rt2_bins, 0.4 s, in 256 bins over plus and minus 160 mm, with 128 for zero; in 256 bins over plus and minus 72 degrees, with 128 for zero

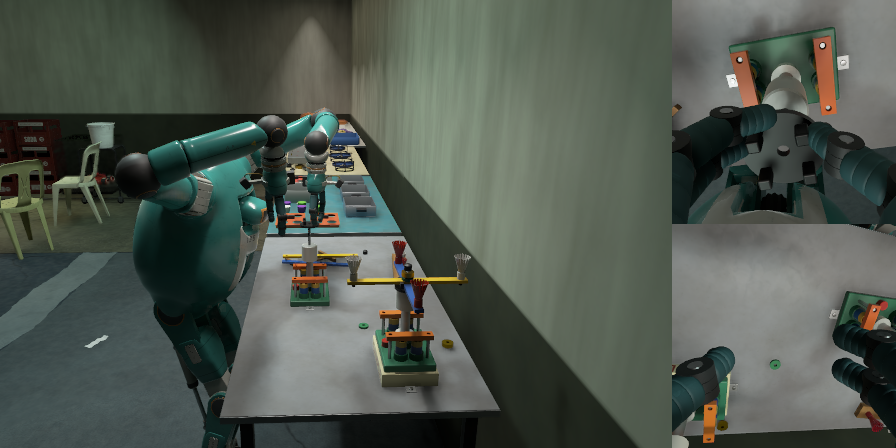R 314 -346 1137, -1 21 -98, -40 90 20, 60, tips 0 -39 145, 12 37 147, -12 38 146. L 354 -31 1058, -2 2 -100, -4 -100 -2, 25, tips 0 22 145, 12 -12 144, -12 -28 147. Base. Camera 605 -1543 1506, -12 95 -29, 99 13 1

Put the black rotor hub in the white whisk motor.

0 128 128 128 128 128 128 134 128 128 128 128 128 128 128 128 128 127 128 119 129 129 128 234 128 128 128 128 128 128 128 128 128 128 128 128
